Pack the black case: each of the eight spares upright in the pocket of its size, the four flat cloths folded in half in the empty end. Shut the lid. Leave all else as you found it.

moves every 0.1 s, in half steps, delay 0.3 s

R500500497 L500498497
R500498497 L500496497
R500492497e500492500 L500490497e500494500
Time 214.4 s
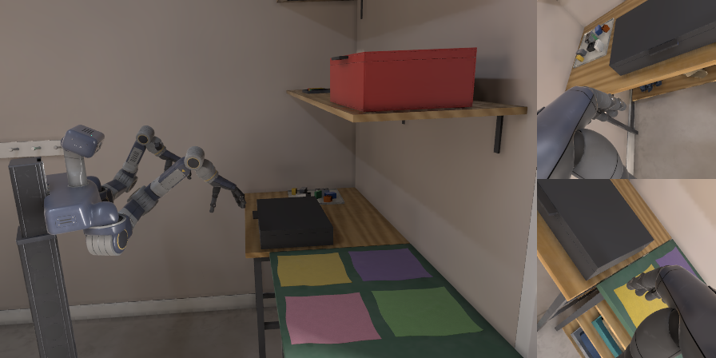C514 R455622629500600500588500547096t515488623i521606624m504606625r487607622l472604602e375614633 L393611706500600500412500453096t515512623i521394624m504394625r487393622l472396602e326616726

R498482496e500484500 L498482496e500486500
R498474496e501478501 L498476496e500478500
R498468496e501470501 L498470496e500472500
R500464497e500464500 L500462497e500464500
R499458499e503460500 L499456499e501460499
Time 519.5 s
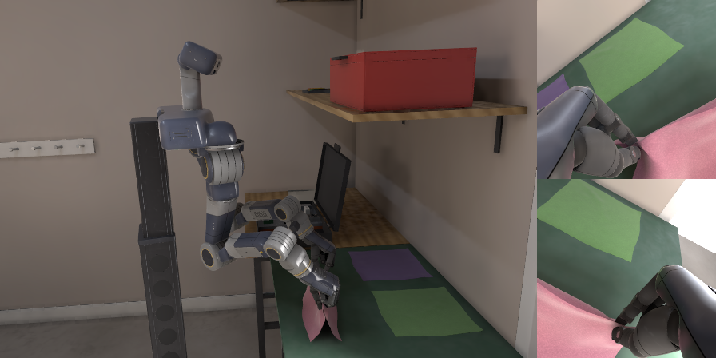C514 R533655507502599516599500489000t515535625i517549625m506544568r490542560l478540555e456634550 L538655553498599483401500512000t515463625i517449626m506455563r490457557l478458552e463630621

R499456499500494500500 L492456503500496500500
R500458500501494499500 L490460502500494500500
R499464501501494499500 L489464501501494499500m500500501
R499474501500494500500 L489472501501494499500
R499482501 L490482502500496500500
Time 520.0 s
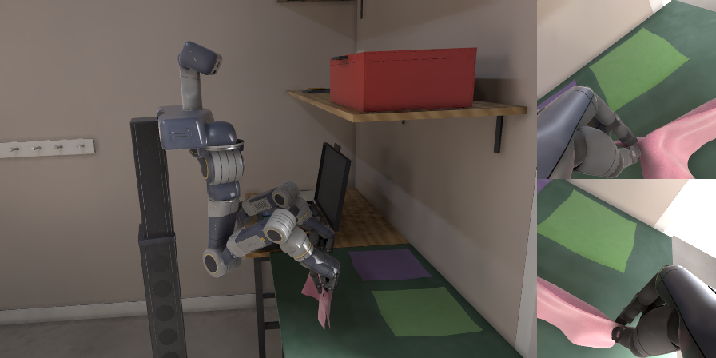C514 R533643507501599516600500492000t515535625i517549625m506544568r490542560l478540555e459635542 L537643553498599483400500509000t515463625i517449626m506455564r490457557l478458552e466628619

R499490501500498500500 L496490502
hold
hold
hold
B500500501
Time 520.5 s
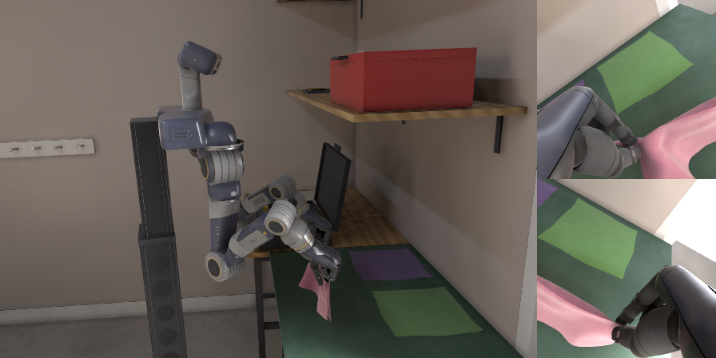C514 R533638507501599516600500495000t515535625i517549625m506544568r490542560l478540555e462636536 L536638553499599484400500505000t515463625i517449626m506455564r490457557l478458552e468627617

B500500507
B500500519
B500500533
B500500546
B500500556
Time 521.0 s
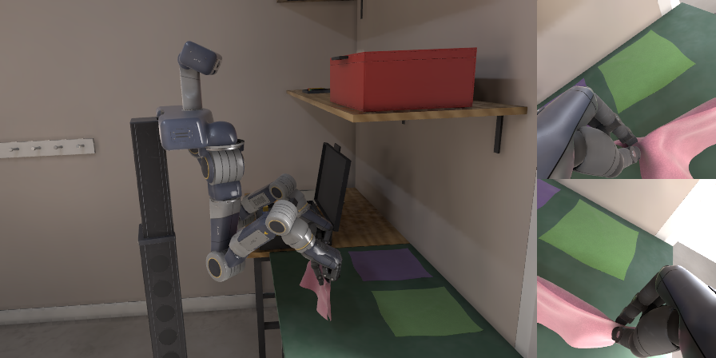C514 R534638508501599517600500497000t515535625i517549625m506544568r490542560l478540555e463636536 L536638554499599484400500504000t515463625i517449626m506455564r490457557l478458552e467627617

B500500564
B500500570
B500500573
B500500574
B500500571
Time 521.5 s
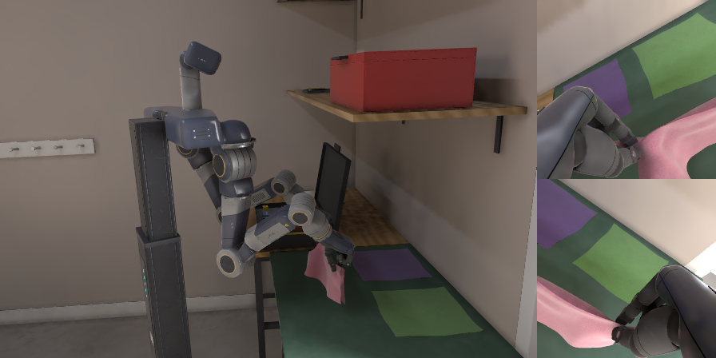C514 R547638530497599516599500517000t515535625i517549625m506544568r490542560l478540555e470636543 L539638576503599484401500484000t515463625i517449625m506455564r490457557l478458552e460627623

B500500566
B500500559
B500500549
B500500537
B500500524
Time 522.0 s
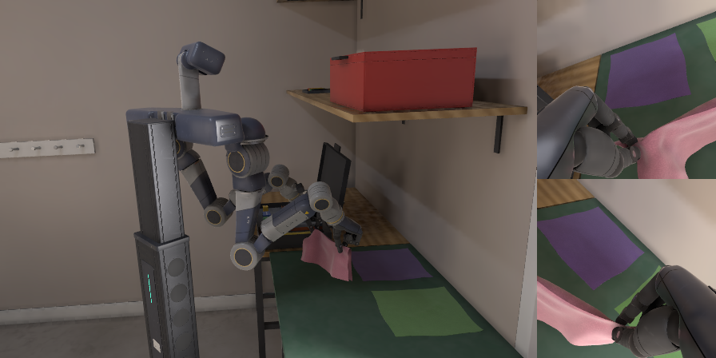C514 R556638562493599515591500542000t515535625i517549625m506544568r490542560l478540555e478636554 L536638604507599485409500458000t515463625i517449625m506455564r490457557l478458552e447627629

hold
hold
hold
hold
hold
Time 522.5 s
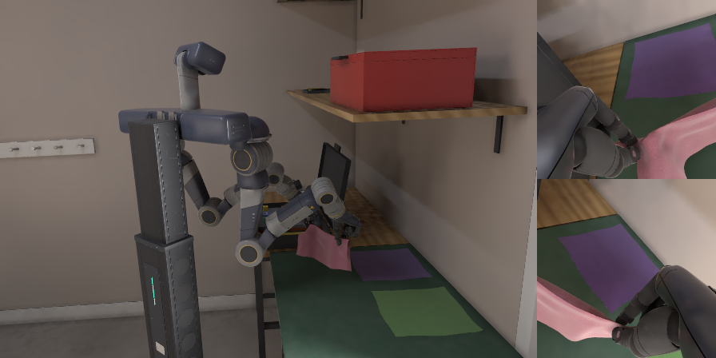C514 R557638575492599514586500551000t515535625i517549625m506544568r490542560l478540555e481636560 L533638615508599486414500449000t515463625i517449625m506455564r490457557l478458552e441627630

hold
hold
hold
hold
hold
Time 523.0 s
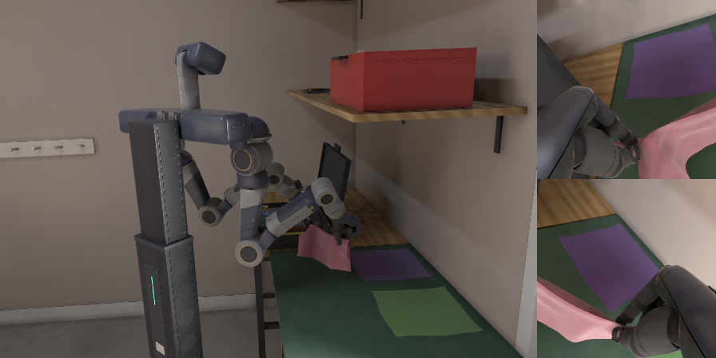C514 R557638574492599514586500551000t515535625i517549625m506544568r490542560l478540555e481636560 L533638614508599486414500449000t515463625i517449625m506455564r490457557l478458552e441627630

hold
hold
hold
hold
hold
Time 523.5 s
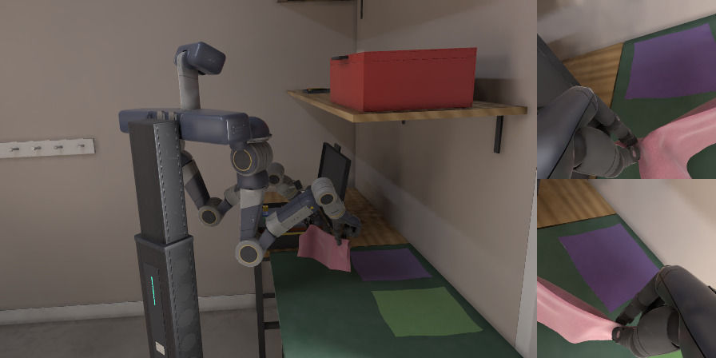C514 R557638574492599514586500551000t515535625i517549625m506544568r490542560l478540555e481636560 L533638614508599486414500449000t515463625i517449625m506455564r490457557l478458552e441627630

hold
hold
hold
hold
hold
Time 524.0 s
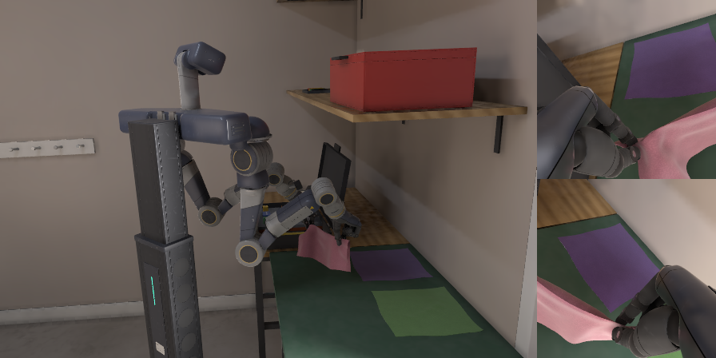C514 R557638574492599514586500551000t515535625i517549625m506544568r490542560l478540555e481636560 L533638614508599486414500449000t515463625i517449625m506455564r490457557l478458552e441627630

hold
hold
hold
R492496512500498500500 L488498511500498500500
R487494529500494500500 L479496524
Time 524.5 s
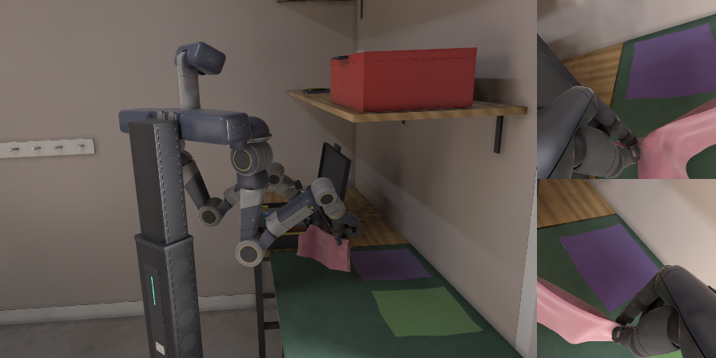C514 R557638574492599514586500551000t515535625i517549625m506544568r490542560l478540555e481636560 L533638614508599486414500449000t515463625i517449625m506455564r490457557l478458552e441627630

R481492545499490499500 L469494537500496500500
R479492556499488499500 L463492547500492500500
R479490562499486499500 L460490550500490500500
R479492562499484499500 L460492547501490501500
R480492560499482499500 L461492546501490501500
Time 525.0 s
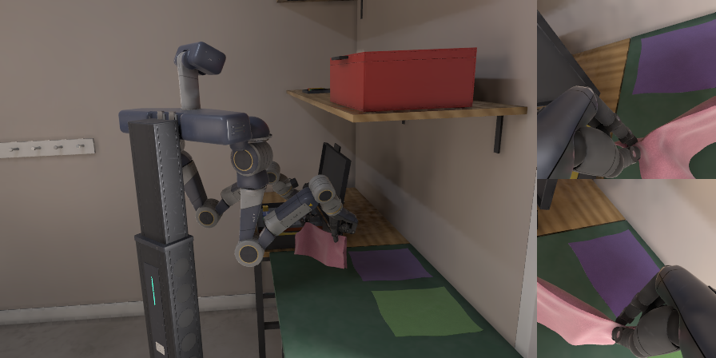C514 R554637581491599513583500555000t515535625i517549625m506544568r490542560l478540555e480636560 L529637620509599486415500447000t515463625i517449625m506455564r490457557l478458552e438629631

R483492560499482499500 L461492543501490501500
R486492560500482497500 L462494541501488501500
R486494560500482497500 L464494540501486501500
R487494562499480499500 L465494539500486500500t501489497
R489494560499478499500 L466496537501486501500
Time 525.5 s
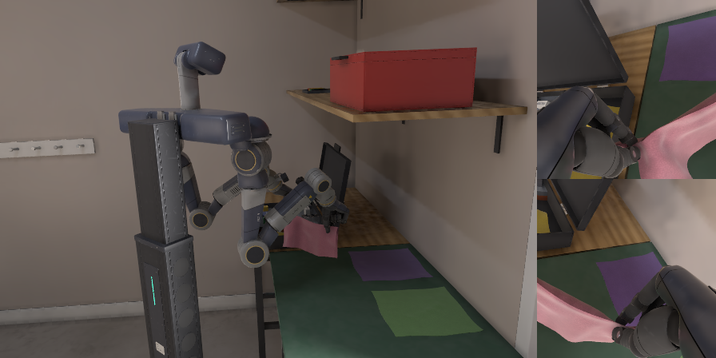C514 R550635599490599510573500568000t515535625i517549625m506544568r490542560l478540555e482636558 L519635633509599488421500439000t515463625i517449625m506455564r490457557l478458552e431631633

R490494559500478497500 L471496535501486501500
R492496560498478496500 L472496534501486501500
R493496561498478496500 L472496531501486501500
R494496560500476497500 L473496527501484501500
R494498560500472497500e562486500 L474498523501482501500
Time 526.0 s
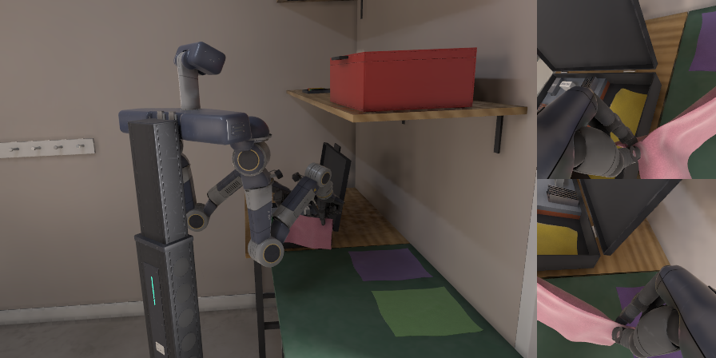C514 R547634615491599506559500581000t515535625i517549625m506544568r490542560l478540555e492635555 L510634644510599489429500429000t515463625i517449626m506455564r490457557l478458552e426633634

R496498561498470496500t501509498e564482504 L474498520501480501500
R497496562500468494500 L477498517501478501500
R496496564500466494500 L479498514503478503500
R495498563500466494500t501510497i501492497 L479498514503478503500
R495498563501468496500t501511497m500500499r500500499l501500499 L482498514501476501500
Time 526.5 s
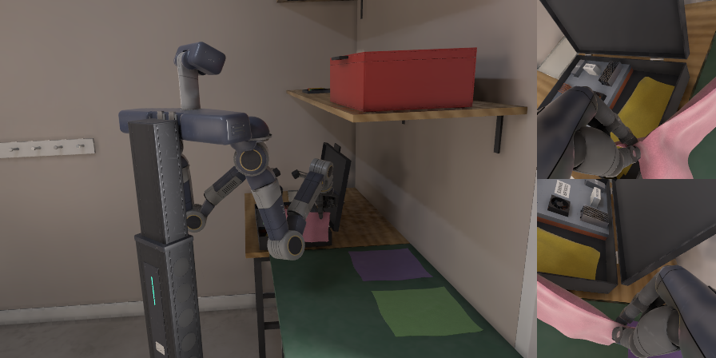C514 R547634632493600502536501593000t515535625i517549625m506544568r490542560l478540555e509632556 L504634651510599492443500418000t515463625i517449626m506455564r490457557l478458552e423634633

R493498561501470496500t501512497i502491497 L485498516501478501500
R493498561501472496500i502490496m500500498r500501498 L487500520500478503500
R493498561501476496500l500501499 L488500525499480501500
R493500561501480496500m500501498l500501499 L490502529500482500500
R494502554501486496500i501489496r500500499 L493504529500486500500
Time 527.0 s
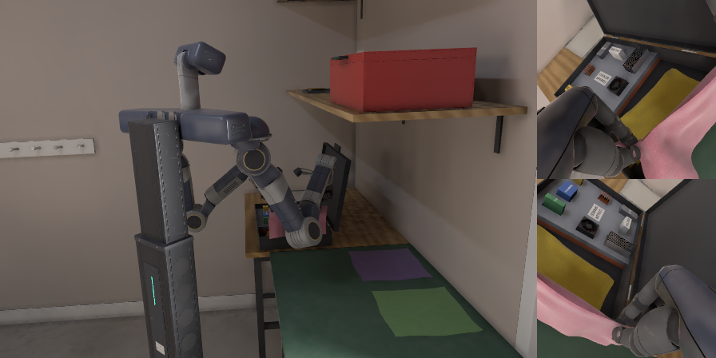C514 R546634649497600500506500600000t515536625i517549625m506544567r490542559l479540554e523625563 L500633655510599496461500408000t515463625i517449626m506455564r490457557l478458552e424633633

R494504546501490499500l500500499 L494504527500488500500
R496504534501492499500t501509497i501490496 L495504523501492499500
R495502523501494499500t501508497i501492497m500499501l500500501 L497504516501494499500
R496500510m500499502r500500501l501499502 L496502507
Rr500499502
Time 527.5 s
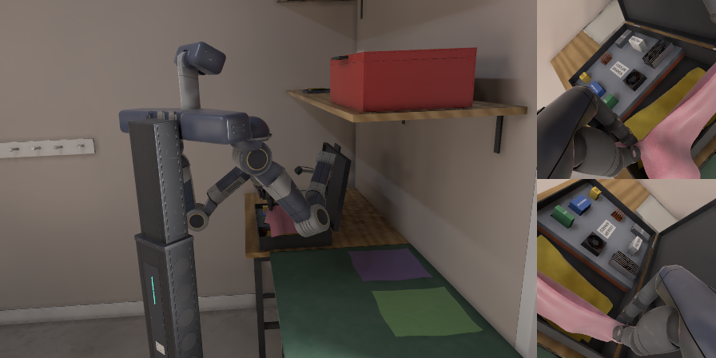C514 R545635664499600500491500600000t514537625i517550625m506545565r490542558l478541552e531619572 L498635663510599497475500403000t515463625i517449626m506455564r490457557l478458552e426633634

R499500499m500500502
hold
Rr500500501
Rm500500501
Rl500500501
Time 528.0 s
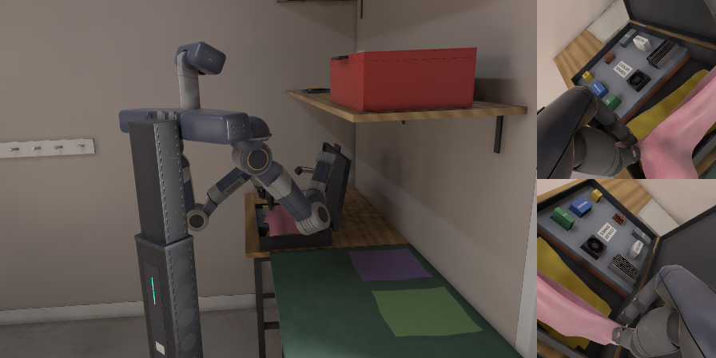C514 R545635666500600500489500599000t514535625i517549625m506544567r490541560l479540554e531618574 L498635664510599498477500403000t515463625i517449626m506455564r490457557l478458552e425633634

hold
hold
hold
hold
hold
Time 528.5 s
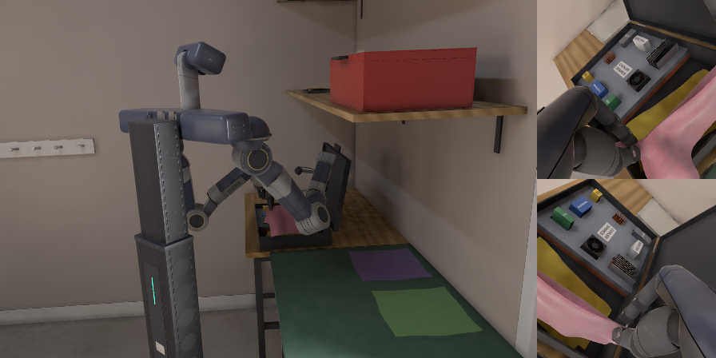C514 R545635666500600500489500599000t514535625i517549625m506544568r490541560l479540555e531618574 L498635664510599498477500403000t515463625i517449626m506455564r490457557l478458552e425633634

R499506501 L499506499
R499516501 L499514499500498500500
R500524503 L500524500499496499500
R502530504 L501530501
R502530507 L499530504500498497500
R500528508 L499528507500496497500
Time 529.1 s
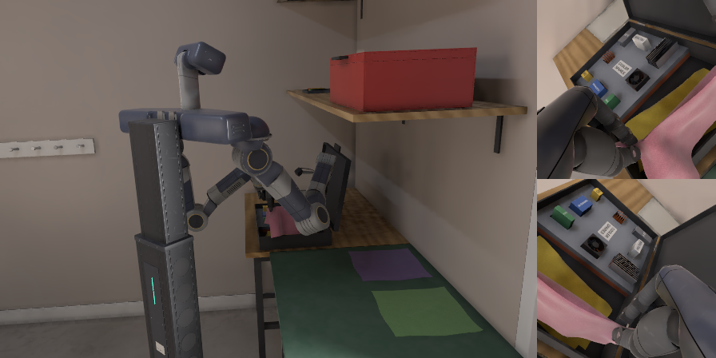C514 R545637667500600500489500599000t514535625i517549625m506544568r490541560l478540555e531618574 L498637664510599498477500403000t515463625i517449626m506455564r490457557l478458552e424633634

R499524513500500497500 L496526513
R498522520 L497522519
R498520526 L496520526500498497500
R499520528 L497520530
R497518530 L497520530
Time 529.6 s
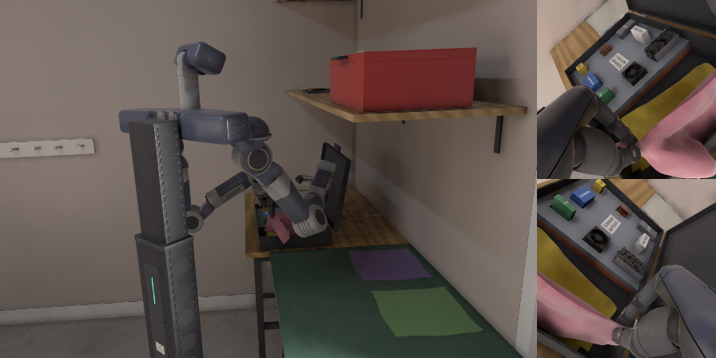C514 R546645669500600500489500599000t514535625i517549625m506544568r490541560l478540555e529620575 L499645666512599497480500402000t515463625i517449626m506455564r490457557l478458552e420634633

R497520527 L496520529
R497520524 L496522526501498499500
R498522523 L497522521500496497500
R498522523 L497524521
R498524523 L498524523500498497500
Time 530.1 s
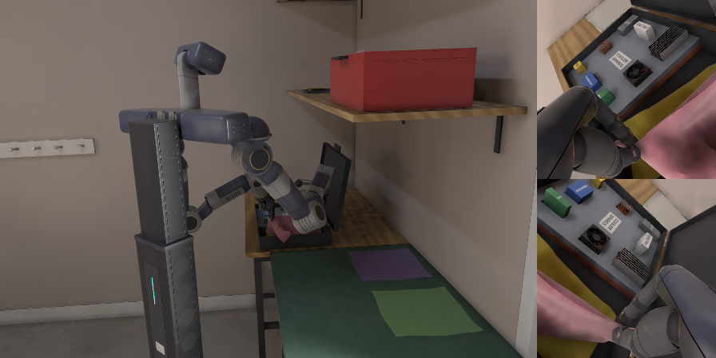C514 R545651677501600500489500599000t514535625i517549625m506544568r490541560l478540555e529618580 L499651674513599497481500402000t515463625i517449626m506455564r490457557l478458552e418635633

R500524521 L497524521501498499500
R497524521 L497524521501496499500
R497522521 L497524521
R497522521 L497522521
R500522521 L497524521
